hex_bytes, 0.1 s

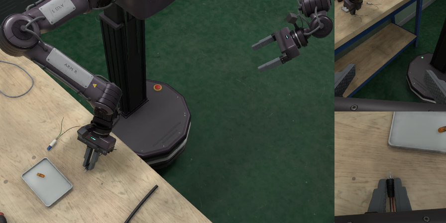R -222 1115 546, -31 80 -52, -85 0 52, 12. L 333 924 853, -82 56 -12, 0 20 98, 110. Camera 1142, 2 83 56, 100 -3 0

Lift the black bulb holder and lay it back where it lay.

7EE7FD813800800800FFF800800800800800800001
